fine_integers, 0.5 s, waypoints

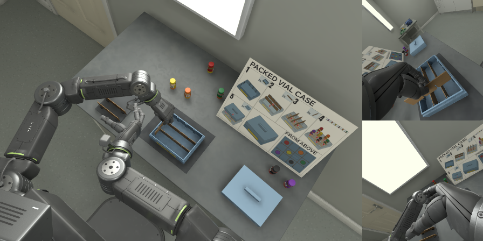R 425 96 382, 29 92 -28, 89 -36 -27, 81, tips 13 -10 103, 18 89 104, 3 90 105, -11 90 102, -24 88 86. L 558 63 106, -2 0 -100, -9 100 0, 0, tips 13 -34 104, 20 -44 106, 6 -44 105, -8 -34 48, -18 -34 44. Base. Camera 294 -228 1093, 29 23 -93, 62 -78 0
42510,9573,38158,-17699,-9419,-10680,8060,1252,-1035,10329,1775,8900,10427,330,8964,10528,-1056,8992,10217,-2366,8786,8575,55750,6311,10615,1374,-31230,51,0,1300,-3386,10401,2048,-4363,10566,577,-4425,10482,-802,-3419,4832,-1782,-3364,4376,0,0,0

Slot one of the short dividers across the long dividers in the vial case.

42500,9546,38160,-17689,-9421,-10681,8060,1252,-1034,10329,1776,8898,10428,329,8961,10529,-1056,8989,10218,-2365,8784,8576,55858,4150,9020,10,-31318,-36,0,1469,-4677,9900,1870,-3757,10339,452,-3872,10169,-808,-3432,4815,-1755,-3367,4370,-3,-6,1
